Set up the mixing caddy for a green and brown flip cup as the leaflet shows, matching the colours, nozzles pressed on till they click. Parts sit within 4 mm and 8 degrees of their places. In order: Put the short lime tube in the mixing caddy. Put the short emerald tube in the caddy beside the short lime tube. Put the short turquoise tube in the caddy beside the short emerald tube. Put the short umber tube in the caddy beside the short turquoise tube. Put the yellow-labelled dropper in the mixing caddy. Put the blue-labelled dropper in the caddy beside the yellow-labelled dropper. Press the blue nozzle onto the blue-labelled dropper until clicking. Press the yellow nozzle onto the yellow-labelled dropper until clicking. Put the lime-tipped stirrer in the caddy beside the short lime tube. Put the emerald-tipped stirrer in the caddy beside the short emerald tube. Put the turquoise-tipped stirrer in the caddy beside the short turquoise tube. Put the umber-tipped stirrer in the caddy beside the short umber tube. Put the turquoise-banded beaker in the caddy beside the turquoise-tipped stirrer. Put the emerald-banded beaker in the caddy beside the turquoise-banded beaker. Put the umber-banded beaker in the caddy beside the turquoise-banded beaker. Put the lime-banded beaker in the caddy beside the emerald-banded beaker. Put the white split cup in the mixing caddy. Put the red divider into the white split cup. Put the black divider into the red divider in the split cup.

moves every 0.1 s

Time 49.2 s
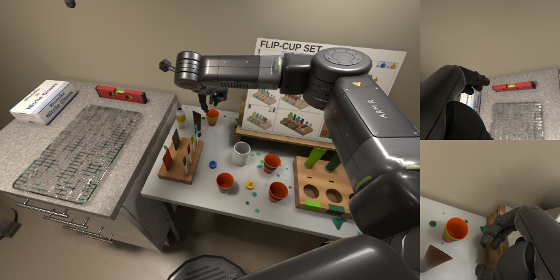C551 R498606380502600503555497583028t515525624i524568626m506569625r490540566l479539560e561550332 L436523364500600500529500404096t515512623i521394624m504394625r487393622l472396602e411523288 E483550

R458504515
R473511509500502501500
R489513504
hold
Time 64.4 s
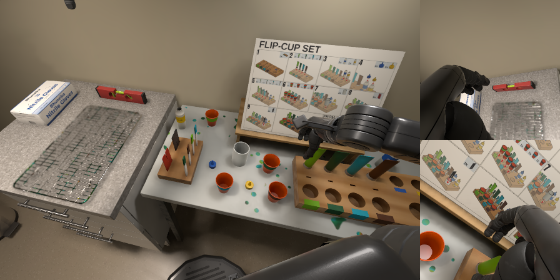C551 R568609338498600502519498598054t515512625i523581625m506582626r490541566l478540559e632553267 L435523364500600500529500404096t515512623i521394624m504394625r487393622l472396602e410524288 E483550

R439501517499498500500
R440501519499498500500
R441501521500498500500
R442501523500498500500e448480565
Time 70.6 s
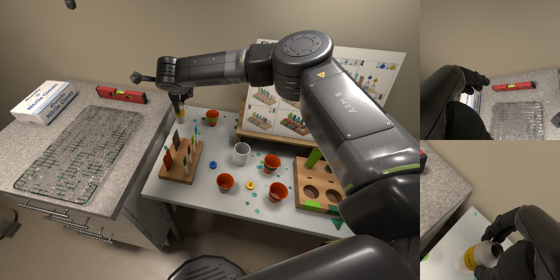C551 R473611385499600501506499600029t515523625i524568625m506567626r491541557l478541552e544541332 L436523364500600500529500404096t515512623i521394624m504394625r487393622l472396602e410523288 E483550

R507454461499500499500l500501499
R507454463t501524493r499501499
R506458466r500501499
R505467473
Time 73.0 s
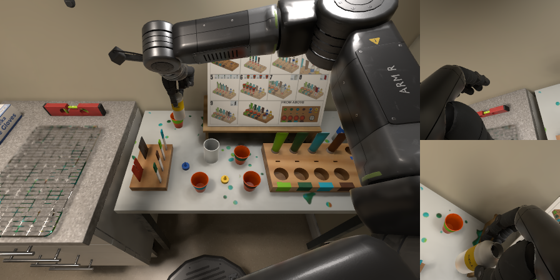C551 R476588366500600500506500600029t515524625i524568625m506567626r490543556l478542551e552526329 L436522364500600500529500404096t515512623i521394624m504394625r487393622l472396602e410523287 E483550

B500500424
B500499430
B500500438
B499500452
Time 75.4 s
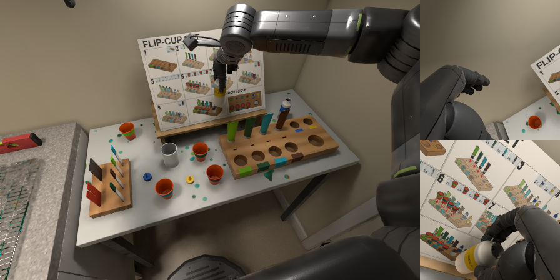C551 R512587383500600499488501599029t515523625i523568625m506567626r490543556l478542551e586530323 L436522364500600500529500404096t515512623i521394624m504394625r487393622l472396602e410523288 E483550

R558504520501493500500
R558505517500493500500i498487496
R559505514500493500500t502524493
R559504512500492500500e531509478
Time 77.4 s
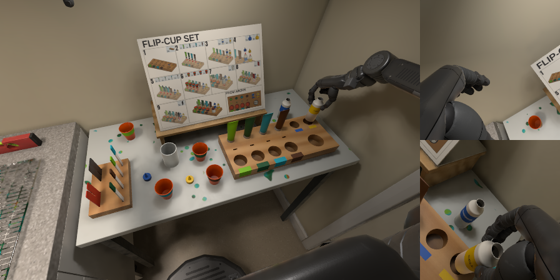C551 R603617393500600500445500583029t515523625i523568625m506567626r490543556l478542551e618550299 L435522364500600500529500404096t515512623i521394624m504394625r487393622l472396602e409523287 E483550

R499498499
hold
hold
hold
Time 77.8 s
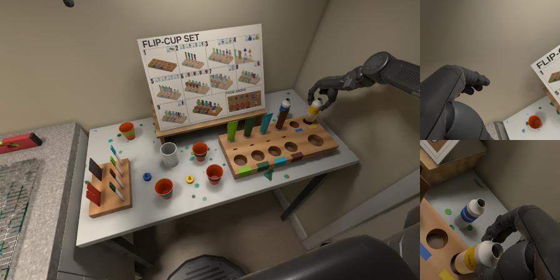C551 R603617394500600500445500583029t515523625i523568625m506567626r490543556l478542551e618551299 L435522364500600500529500404096t515512623i521394624m504394625r487393622l472396602e410523288 E483550

hold
R498497498
hold
hold
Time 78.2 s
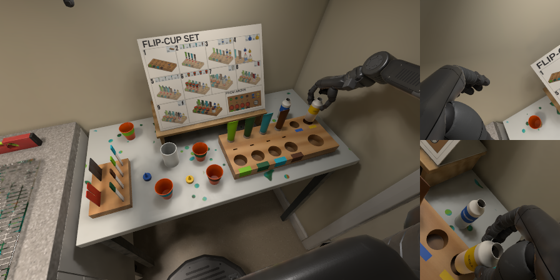C551 R603617393500600500445500583029t515523625i523568625m506567626r490543556l478542551e618550299 L435522364500600500529500404096t515512623i521394624m504394625r487393622l472396602e410523288 E483550

hold
R499501498
R499504498
R499506498
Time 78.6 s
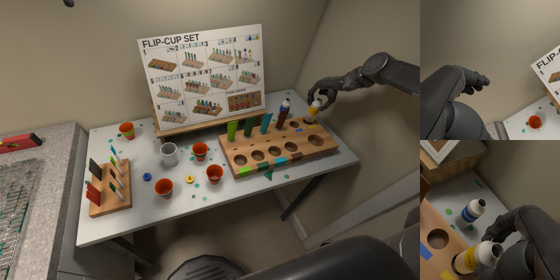C551 R603618393500600500445500583029t515523625i523568625m506567626r490543556l478542551e618551299 L435522364500600500529500404096t515512623i521394624m504394625r487393622l472396602e410523288 E483550

R499506498
R499505499
R499505499500500500500
R499508499
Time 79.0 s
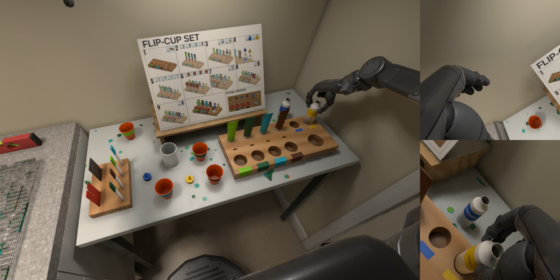C551 R603621393500600500445500583029t515523625i523568625m506567626r490543556l478542551e617552300 L435522364500600500529500404096t515512623i521394624m504394625r487393622l472396602e410523288 E483550

R500510498
R500511498
R500511498
R499509499
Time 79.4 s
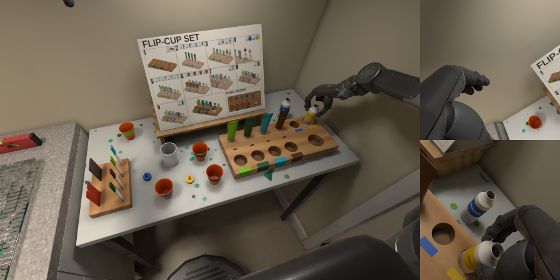C551 R603626393500600500444500583029t515523625i523568625m506567626r490543556l478542551e616554301 L435522364500600500529500404096t515512623i521394624m504394625r487393622l472396602e410523288 E483550

R499506499
R499502499
hold
hold
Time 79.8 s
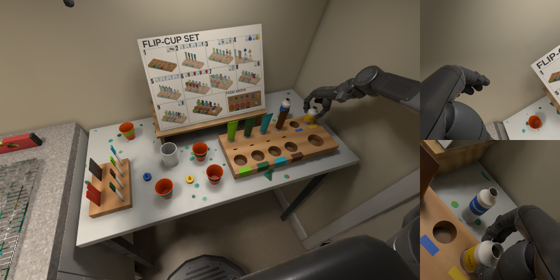C551 R603627393500600500445500583029t515523625i523568625m506567626r490543556l478542551e616554301 L435522364500600500529500404096t515512623i521394624m504394625r487393622l472396602e410523288 E483550

hold
Rt501518495i499491497m500491496
Rt500506499i500497499m500497499
Rt500499500i500501500m500501500
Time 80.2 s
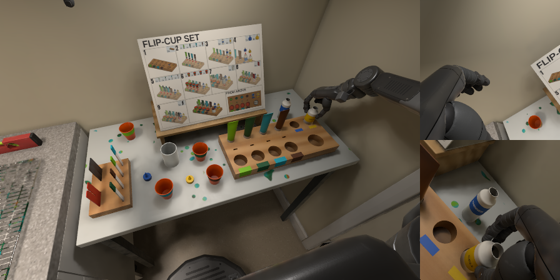C551 R603628393500600500445500583029t515523625i523568625m506567626r490543556l478542551e616554301 L435522364500600500529500404096t515512623i521394624m504394625r487393622l472396602e410523288 E483550

Rt500499500i500501500m500501500
Rt500499500i500502500m500502500
Rt500498500i500502500m500502500
Rt500495500i500506500m500507500r500499501l500499501
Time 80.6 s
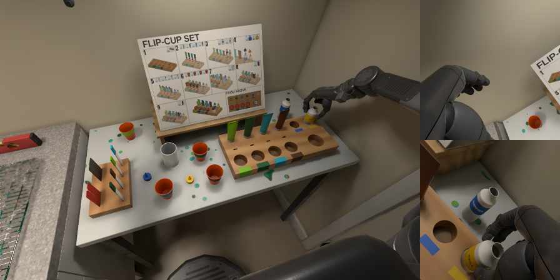C551 R603628393500600500444500583034t515520625i523571625m506570626r490543556l478542551e616554301 L435522364500600500529500404096t515512623i521394624m504394625r487393622l472396602e410523288 E483550

Rt500493500i500508500m500510500r500497503
Rt500495500r500498506l501498505
Rt500498500l500499503
Rm500501499r500500503l501499506
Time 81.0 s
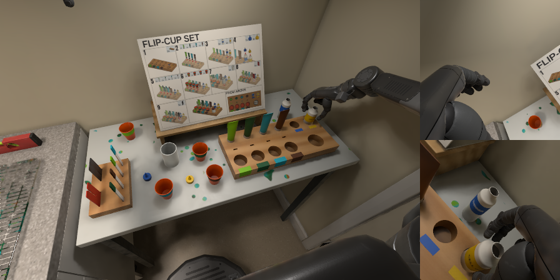C551 R603628393500600500444500583049t515514625i523578625m506579626r490540561l478540554e616554301 L435522364500600500529500404096t515512623i521394624m504394625r487393622l472396602e410523288 E483550

Rr500500502
R499497499r500500502l501499504
R499490499r500500502
R499481498r500500502l500500501e502490499
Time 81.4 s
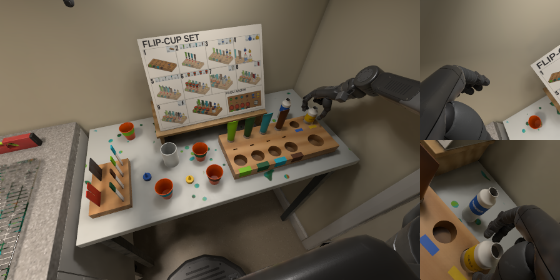C551 R603627393500600500444500583049t515514625i523579625m506579625r490540564l479539559e616554301 L435522364500600500529500404096t515512623i521394624m504394625r487393622l472396602e410523288 E483550

R499472498r500500502
R497468500500501500500t500498499i500503500m500502500
R490470506500505500500
R481474513500508500500t500498500
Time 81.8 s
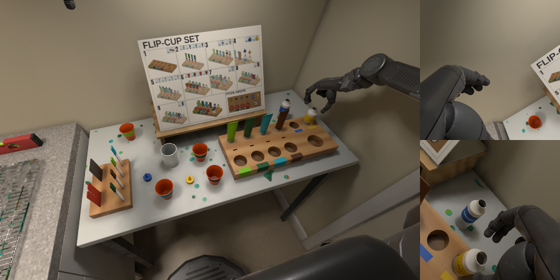C551 R602617394500600500447500585052t514513624i523581625m506581625r490540566l479539560e617550300 L435523364500600500529500404096t515512623i521394624m504394625r487393622l472396602e409523288 E483550

R469485522500511500500
R461493528500512500500
R459499530500511500500
R463501527500510500500
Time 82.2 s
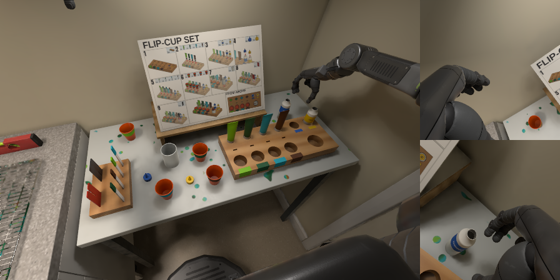C551 R589614405500600500460500592054t514512624i523581625m506581625r490540566l479539560e610548308 L435523364500600500529500404096t515512623i521394624m504394625r487393622l472396602e409523288 E483550

R475507518500508500500e478498521
R487511508500506500500e487500510
R496508501
hold
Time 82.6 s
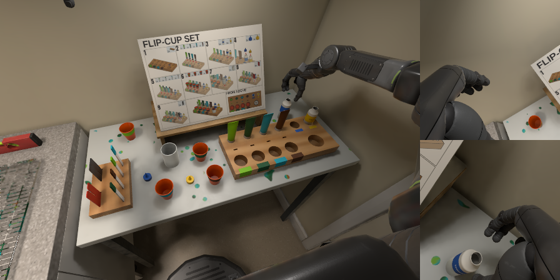C551 R582617409499600499468501595054t514512624i523581625m506581625r490540566l479539560e605548313 L435522364500600500529500404096t515512623i521394624m504394625r487393622l472396602e410523287 E483550

hold
hold
hold
R499506499501500499500
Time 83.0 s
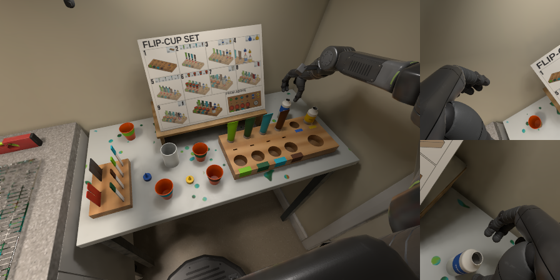C551 R582617410499600499468500595054t514512624i523581625m506581625r490540566l479539560e605548313 L435522364500600500529500404096t515512623i521394624m504394625r487393622l472396602e410523288 E483550

R499515499
R500523498
R500525499
R499523498
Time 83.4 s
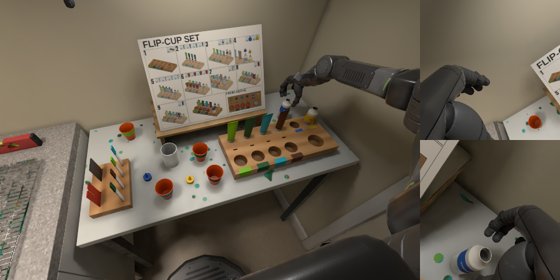C551 R582625410500600500468500595054t514512624i523581625m506581625r490540566l479539560e603552314 L435522364500600500529500404096t515512623i521394624m504394625r487393622l472396602e410523288 E483550

R499519499
R499510498
hold
hold
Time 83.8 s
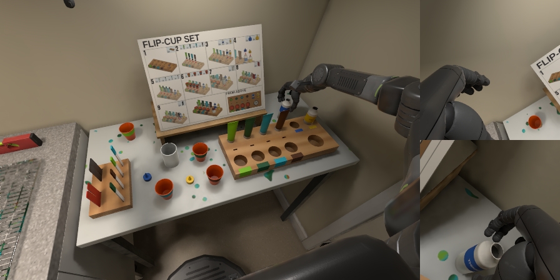C551 R582631410500600500468500595054t514512624i523581625m506581625r490540566l479539560e602555315 L435522364500600500529500404096t515512623i521394624m504394625r487393622l472396602e410523287 E483550

Rt501503500i500497500m500498500
Rt501505500i500495500m500496500
Rt500505500i500495500m500496500
Rt500505500i500495500m500496500
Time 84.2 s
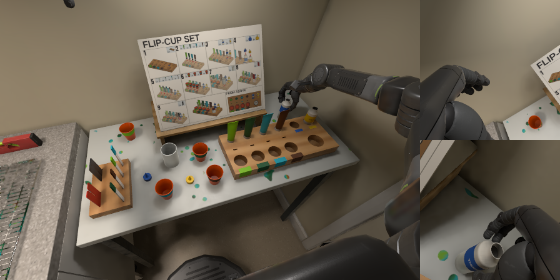C551 R582630410500600500468500595045t515517624i523576625m506577625r490540566l479539560e602555315 L435522364500600500529500404096t515512623i521394624m504394625r487393622l472396602e410523287 E483550

Rt500504500i500495500m500496500
Rt500504500i500495500m500496500
Rt500504500i500495500m500496500
Rt500504500i500496500m500496500
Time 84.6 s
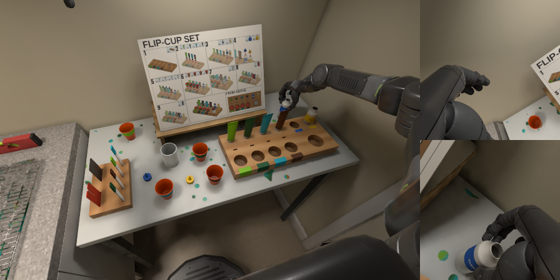C551 R582630410500600500468500595034t515521625i523570625m506572625r490540566l479539560e602555315 L435522364500600500529500404096t515512623i521394624m504394625r487393622l472396602e410523288 E483550

Rt500504500i500496500m500496500
Rt500499500i501500500m500496501
Rt500499500i500501500m500496501
Rt500502500i500499500m500501500
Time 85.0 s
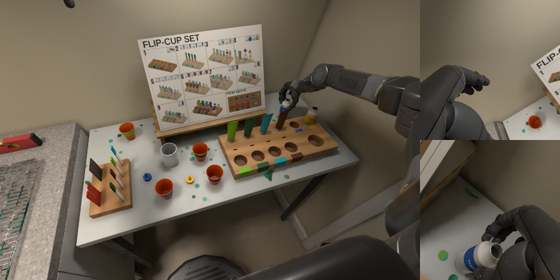C551 R582630410500600500468500595033t515521625i524570625m506568626r490540566l479539560e602555315 L435522364500600500529500404096t515512623i521394624m504394625r487393622l472396602e410523288 E483550

Rt501512498i499495499m500498498r500500499l500500499
Rt501516497i499492499m500495498r500500497l500500497
Rt501512497i499493498l501500497
Rt501513497i499492498m500494498r500500497
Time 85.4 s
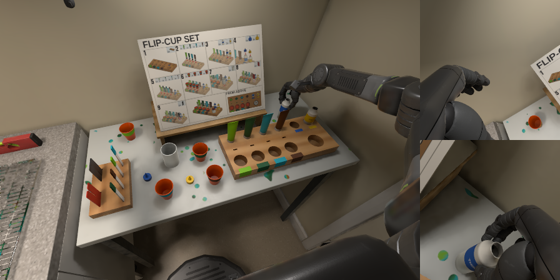C551 R582630410500600500468500595029t515524624i524569625m506569625r490540563l479539557e602555315 L435522364500600500529500404096t515512623i521394624m504394625r487393622l472396602e410523288 E483550

R499497499t501516496i499491498m500493497r500500497l501501498
R499489499l500500498
R499478498t501517496r500500497l500500498
R500464496m500493498l500500498e508480495
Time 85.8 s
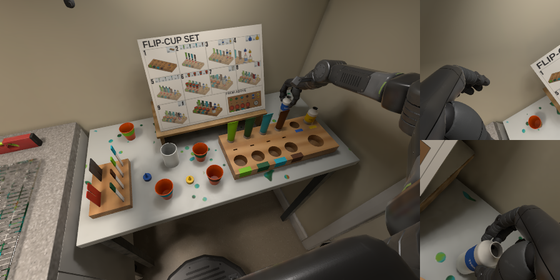C551 R582626409500600500468500595029t515524624i524568626m506568625r490540560l479540554e603553314 L435523364500600500529500404096t515512623i521394624m504394625r487393622l472396602e410523287 E483550

R501455491t502518496r500501497l500501498
R505459477t502518495i499491497l500501498
R510473460t502518495i499490497m499492497l500501498
R513489451t502520494i498489497m499490497r500501499
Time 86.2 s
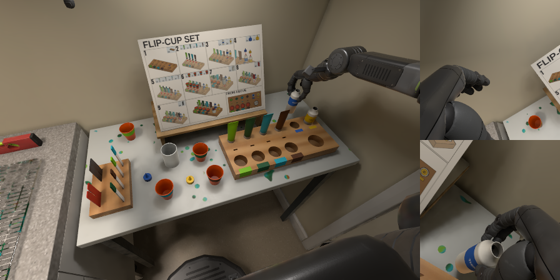C551 R585613400501600501468500595029t515525624i524568625m506569625r490541557l478541552e612545306 L435523364500600500529500404096t515512623i521394624m504394625r487393622l472396602e410523287 E483550

R512499453t502522493i498488497m500490496l500501499
R508509467t502522494r499501499
R503514482r499501499
R499511493
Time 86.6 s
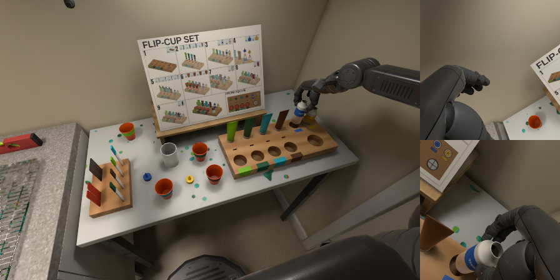C551 R588617389500600500468500595028t515525624i524568625m506568625r490542556l478542551e620546295 L435522364500600500529500404096t515512623i521394624m504394625r487393622l472396602e409523288 E483550

hold
R499499499
hold
hold
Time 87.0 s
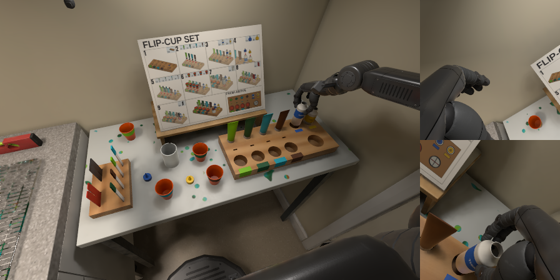C551 R588617389500600500468500595028t515524624i524568625m507568625r490542556l478542551e621547295 L435523364500600500529500404096t515512623i521394624m504394625r487393622l472396602e409523288 E483550

hold
R500501499500501501500
R501504499500503502500
R501505499
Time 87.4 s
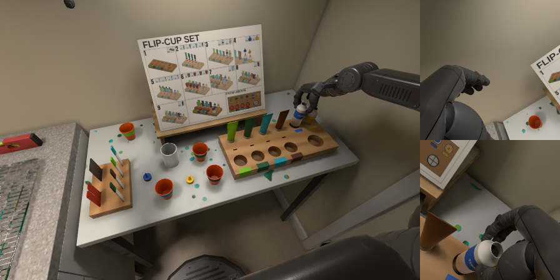C551 R588619389499600500470500595028t515524624i524568625m507568625r490542556l478542551e621547295 L435523364500600500529500404096t515512623i521394624m504394625r487393622l472396602e409523288 E483550

R500505498
R499505498
R499506498
R499508499
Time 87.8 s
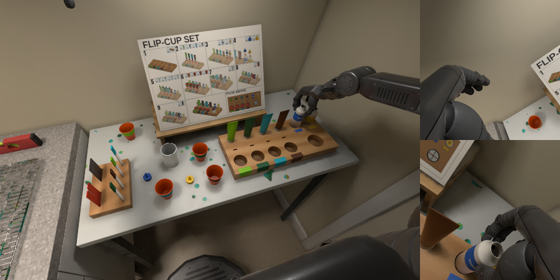C551 R588622389498600500470500595028t515524624i524568625m507568625r490542556l478542551e620548295 L435523364500600500529500404096t515512623i521394624m504394625r487393622l472396602e409523288 E483550

R499510499
R499511499
R500511498
R500509498
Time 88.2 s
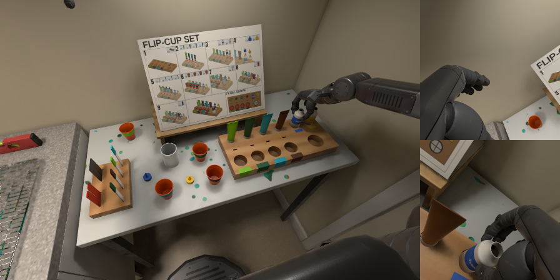C551 R588626389498600500470500595028t515524624i524568625m507568625r490542556l478542551e620549297 L435523364500600500529500404096t515512623i521394624m504394625r487393622l472396602e409523288 E483550

R500507498
Rt503522494r500501499
hold
R499499499
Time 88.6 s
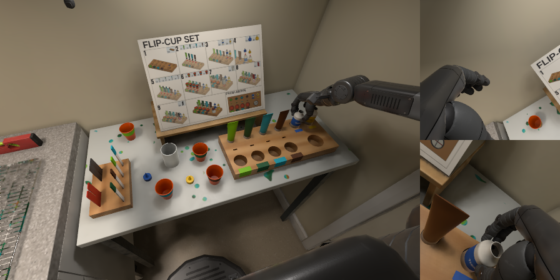C551 R588628389498600500470499595028t515524624i524568625m507568625r490543556l478542551e619549297 L435523364500600500529500404096t515512623i521394624m504394625r487393622l472396602e410523288 E483550

hold
hold
Rt501511498i499494499m500495499
Rt499500500i500499500m500499500
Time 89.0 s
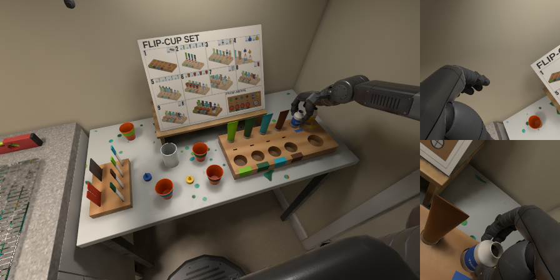C551 R588628389498600500470499595029t515524624i524568625m507568625r490543556l478542551e619549297 L435523364500600500529500404096t515512623i521394624m504394625r487393622l472396602e410523288 E483550

Rt500499500i500501500m500501500
Rt500499500i500502500m500502500
Rt500499500i500502500m500502500
Rt500498500i500503500m500503500
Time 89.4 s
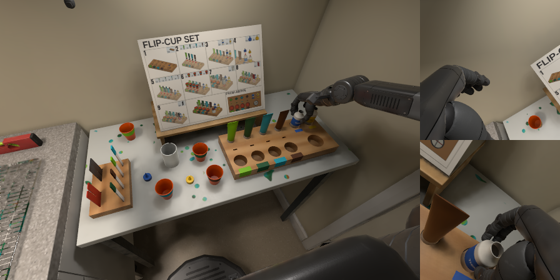C551 R588628389498600500470500595034t515521625i524571625m507571625r490543556l478542551e619549297 L435523364500600500529500404096t515512623i521394624m504394625r487393622l472396602e410523288 E483550

Rt500492500i500508500m500508500r500499504l501498502
Rt500493500r500499503l501498503
Rr500498506l500498506
Rt500499500r500499504
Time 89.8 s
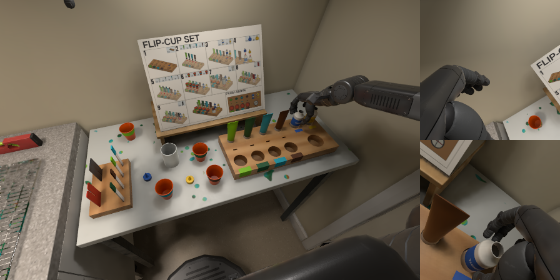C551 R588628389498600500470500595048t515515625i524578626m507578625r490541561l478539556e619549297 L435523364500600500529500404096t515512623i521394624m504394625r487393622l472396602e409523288 E483550

hold
Rr500500502l501500502
R499493499r500500502
R499484499r500500502l501500502e502493499
R499473499r500500502l500500501
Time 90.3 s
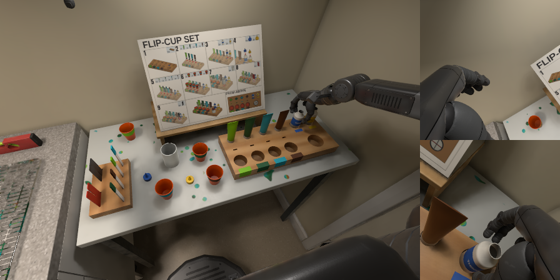C551 R588626389498600500470499595048t515515625i524579626m507578625r490541564l479539559e620548297 L435523364500600500529500404096t515512623i521394624m504394625r487393622l472396602e409523288 E483550

R499465498
R495460496t500505500i499495500m500495500
R487456494
R472462489t500502500i500499500m499500500
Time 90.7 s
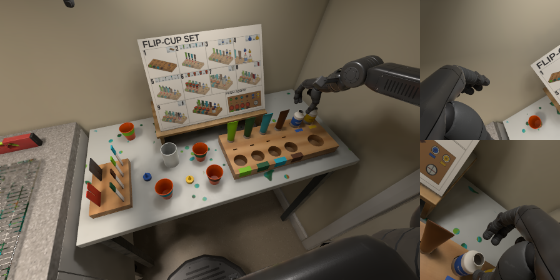C551 R586611388498600500470499595041t515518625i524575626m507575625r490541566l478539559e622545293 L435522364500600500529500404096t515512623i521394624m504394625r487393622l472396602e409523288 E483550

R457479482t500508499i500497500m500498500r500500499l500500499
R447493478t500502500i500499500m500499500r500500501l501500500
R442498477499499500500t500505499i500496499m500497499r500499500
R442499477t500498500i500500499m500499500r500500501l500500501e490494514
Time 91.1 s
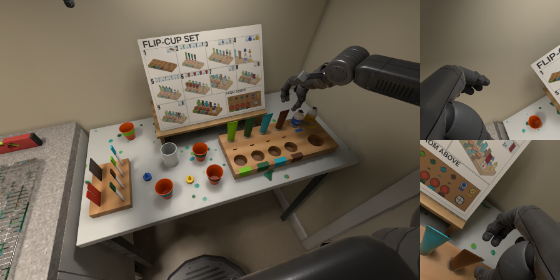C551 R568606381499600500470499595035t515523624i524572625m506573625r490540566l479539559e621544294 L435522364500600500529500404096t515512623i521394624m504394625r487393622l472396602e410523288 E483550

R442500476i500501500e488492517
R443499476m500501501e485493520
R442499476e480493524
R443499477
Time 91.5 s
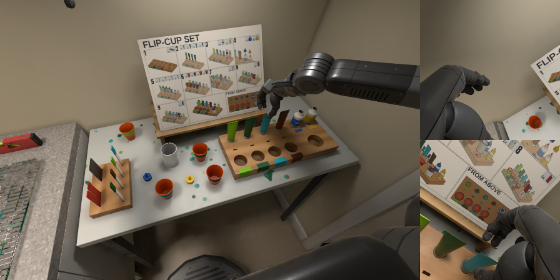C551 R546606372499600500470500595037t515521624i524574625m506573625r490540566l478539560e616541302 L435522364500600500529500404096t515512623i521394624m504394625r487393622l472396602e410523288 E483550

R443498477
R443498476
R443499476500499500500
R443499476e459493531
